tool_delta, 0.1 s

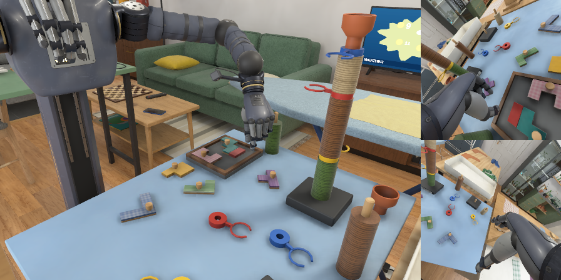R -241 92 517, 0 100 0, 63 0 -77, 96, tips 15 -12 123, 21 106 124, 4 106 125, -13 107 122, -28 104 102. L 115 390 747, -1 100 1, -17 -1 98, 18, tips 15 -24 125, 15 -69 125, 7 -44 74, -10 -40 66, -22 -39 60. Base. Camera 462, 0 46 89, 100 -1 0

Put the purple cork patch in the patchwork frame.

R500500500 L479454501501499519501t500500500i500500500m500500500r500500500l500500500 B500500500
